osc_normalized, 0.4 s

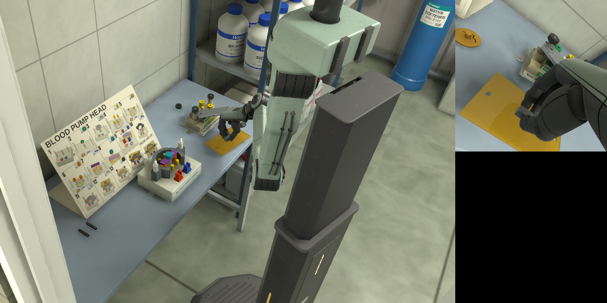R 477 -223 47, 0 0 -100, 99 12 0, 8, tips 20 43 148, 31 70 149, 9 70 150, -13 49 74. Base. Camera -482 811 1257, 50 -54 -68, -67 -74 10

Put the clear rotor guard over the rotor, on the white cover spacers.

[-0.135, 0.254, 0.436, -0.004, -0.005, 0.051, 1.00, 0.000, 0.000, 0.000, 0.000, 0.000, 0.000, 0.000, 0.000, 0.000, 0.000, 0.006, -0.017, 0.000, 0.000, 0.000]
